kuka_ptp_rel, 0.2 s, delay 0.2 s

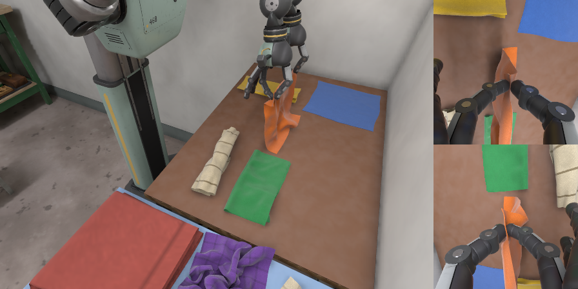R joints 123 5 -118 102 -70 17 4, 516 -32 1012, 18 -16 -97, -98 0 -18, 0, tips 0 -7 145, 23 78 145, 0 6 148, -23 78 145. L joints 118 37 -117 118 -69 5 -11, 514 175 992, 19 0 -98, 98 0 19, 0, tips 0 15 145, 23 -80 144, 0 -2 147, -23 -90 139. Torso joints 732. Base. Camera 659 -670 1429, -33 63 -70, 89 45 -2

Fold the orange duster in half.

R: PTP_REL {A1 -1.73, A2 -0.09, A3 0.10, A4 1.02, A5 0.23, A6 0.22, A7 1.00}
L: PTP_REL {A1 -1.60, A2 0.30, A3 -0.37, A4 1.35, A5 0.30, A6 -0.40, A7 0.91}
